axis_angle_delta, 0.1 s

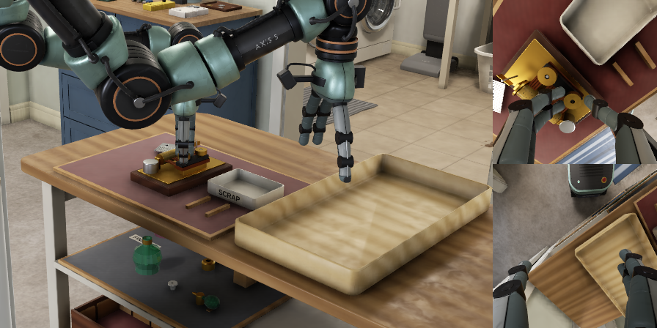R 564 -184 257, 0 1 -100, 0 100 1, 126, tips 0 -75 146, 12 74 147, -12 74 147. L 445 298 79, 0 1 -100, -24 -97 -1, 28, tips 0 22 145, 12 -22 147, -12 -22 147. Base. Camera 124 -1253 693, 26 89 -37, 96 -27 4

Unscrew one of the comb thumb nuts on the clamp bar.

right position: 0.0 0.0 0.0
left position: -0.2 0.1 0.0; rotation: -0.01 0.01 -1.00 28.1; gripper: 2.9; thumb: 0.0 0.1 0.0; index: 0.0 0.1 0.0; middle: 0.0 0.0 0.0
base: 0.0 0.0 0.0
